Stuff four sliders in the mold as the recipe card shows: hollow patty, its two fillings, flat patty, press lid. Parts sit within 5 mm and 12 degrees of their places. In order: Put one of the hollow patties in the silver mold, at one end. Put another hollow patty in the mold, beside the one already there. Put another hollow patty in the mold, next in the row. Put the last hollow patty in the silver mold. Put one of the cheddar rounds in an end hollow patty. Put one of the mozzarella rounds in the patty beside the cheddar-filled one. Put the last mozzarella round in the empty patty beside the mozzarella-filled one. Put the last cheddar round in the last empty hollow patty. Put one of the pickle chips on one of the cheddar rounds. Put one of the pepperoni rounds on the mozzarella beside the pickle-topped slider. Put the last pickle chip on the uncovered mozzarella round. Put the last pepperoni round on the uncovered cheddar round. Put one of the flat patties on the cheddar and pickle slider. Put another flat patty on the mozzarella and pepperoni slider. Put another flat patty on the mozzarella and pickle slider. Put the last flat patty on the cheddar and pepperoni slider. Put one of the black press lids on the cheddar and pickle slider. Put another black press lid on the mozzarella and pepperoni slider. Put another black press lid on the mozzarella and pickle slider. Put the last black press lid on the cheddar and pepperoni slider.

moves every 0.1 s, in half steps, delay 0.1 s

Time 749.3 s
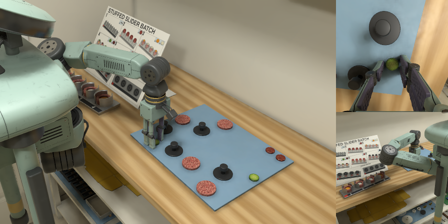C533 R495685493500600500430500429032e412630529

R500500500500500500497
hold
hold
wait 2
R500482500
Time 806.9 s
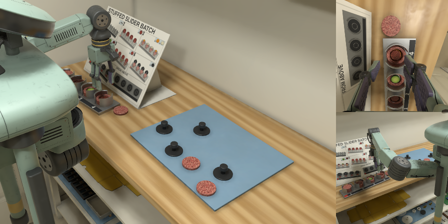C533 R445668557500600500430501429053e373632508

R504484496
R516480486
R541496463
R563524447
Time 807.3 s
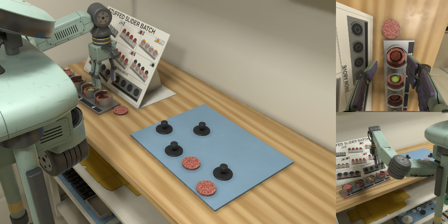C533 R447665555501600500430501429068e374630508

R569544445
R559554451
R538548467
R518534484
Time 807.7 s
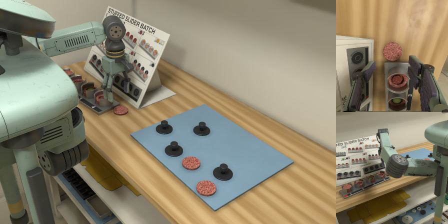C533 R460674544500600501430500429072e377631511

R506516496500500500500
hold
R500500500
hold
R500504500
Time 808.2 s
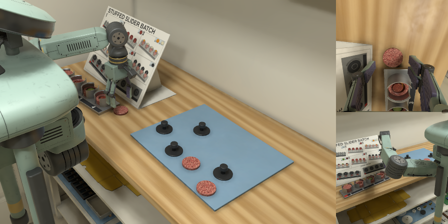C533 R461677543500600501430500429072e378632512

R500518498
R498532496
R498538496
R498536498
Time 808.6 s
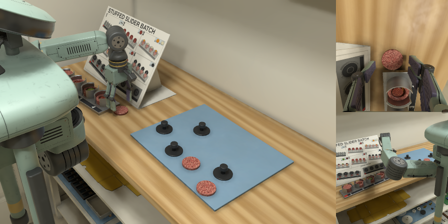C533 R461682543500600500430500429072e377634512

R500526500
R500518500
R500510500
hold
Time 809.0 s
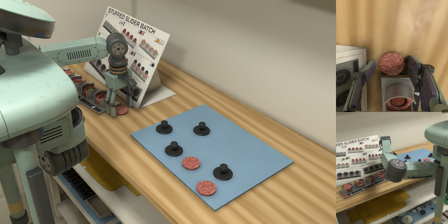C533 R461687543500600500430500429072e376637513

R500502500498500500500
R500500500498500500481
hold
hold
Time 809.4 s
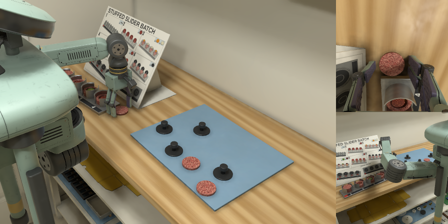C533 R461687543500600500430500429069e377637513

hold
hold
hold
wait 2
R500484500
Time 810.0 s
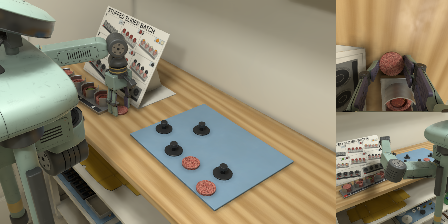C533 R461687543500600500430500429054e377637513

R498462500
R492432506
R482414516
R459426537
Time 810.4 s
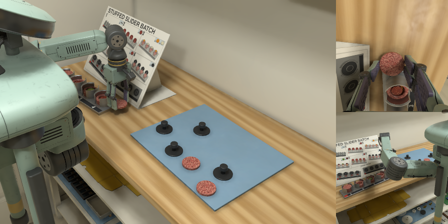C533 R460677544500600500430500429054e377634512

R435454557e482488478
R419482569
R417494571
R417500571
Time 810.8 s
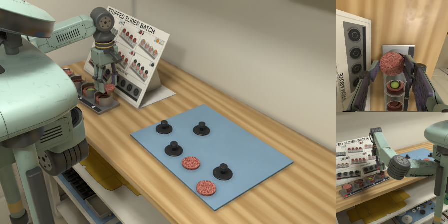C533 R447669555500600499430500429054e374631508

R415502573e486498484
R415502571e492480482
R413502573e496486488
R415506573
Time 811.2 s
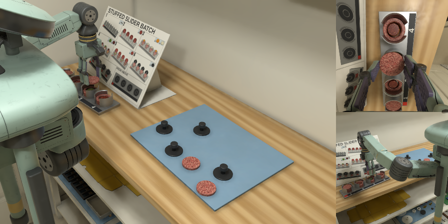C533 R430669570500600499430500429054e371631506

R419514571
R439516553
R462514533
R484510516
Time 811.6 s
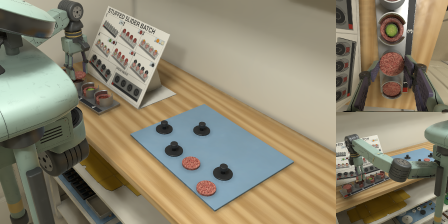C533 R415671582501600499430500429054e372633507

hold
hold
hold
R500506500
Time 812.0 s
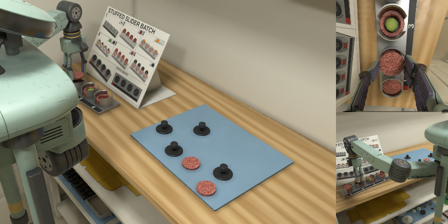C533 R414672584500600499430500429054e372634507

R500514500
R500518500
R500514500502500500500
R500510500
